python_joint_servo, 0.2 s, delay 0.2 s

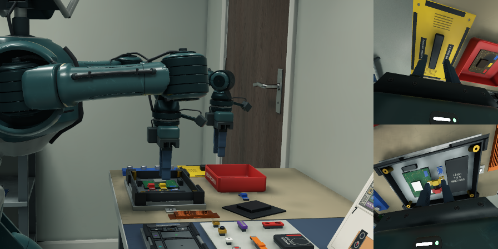R joints 97 16 -99 108 -86 81 -89, 365 0 58, 0 0 -100, 1 -100 0, 27. L joints 93 38 -96 71 94 -87 33, 566 260 62, -1 0 -100, 1 -100 0, 41. Torso joints 283. Base. Camera 160 -1318 371, 19 97 -14, 98 -19 3
right.servo_j([1.692, 0.284, -1.732, 1.890, -1.496, 1.415, -1.559])
right.gripper.move(0.027)
left.servo_j([1.619, 0.668, -1.681, 1.245, 1.637, -1.516, 0.582])
left.gripper.move(0.041)
torso.move(0.283)
base.move(0.000, 0.000, 0.000)

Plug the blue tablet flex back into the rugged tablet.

right.servo_j([1.691, 0.282, -1.704, 1.605, -1.455, 1.470, -1.839])
